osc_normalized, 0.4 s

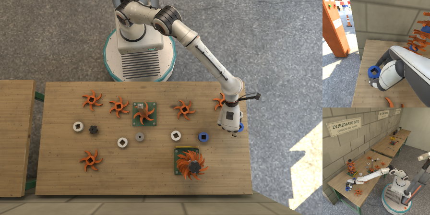R 752 528 63, 19 43 -88, 91 -41 0, 29, tips 22 32 176, 20 102 178, 9 61 92, -14 58 82, -30 58 74. Base. Camera 800 103 1214, -17 2 -98, 11 99 0

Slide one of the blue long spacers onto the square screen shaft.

[-0.080, -0.274, 0.446, 0.003, 0.010, -0.092, 0.78, -0.006, -0.007, 0.000, 0.000, 0.013, 0.007, 0.000, 0.008, -0.008, -0.008, 0.020, -0.010, 0.000, 0.000, 0.000, 0.000, 0.000, 0.000]
